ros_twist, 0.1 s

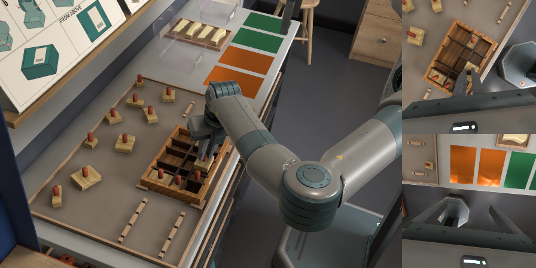R 482 -202 261, 0 0 -100, 0 -100 0, 128. L 536 360 91, 17 -19 -97, -75 -66 0, 14. Base. Camera 251 1202 953, 25 -70 -66, -91 -40 8

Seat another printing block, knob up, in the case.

right_twist: {linear: {x: 0.000, y: 0.000, z: 0.000}, angular: {x: 0.00, y: 0.00, z: 0.00}}
right_gripper: {position: 0.128}
left_twist: {linear: {x: 0.009, y: 0.003, z: -0.020}, angular: {x: 0.00, y: 0.00, z: 0.00}}
left_gripper: {position: 0.000}
cmd_vel: {linear: {x: 0.000, y: 0.000}, angular: {z: 0.00}}
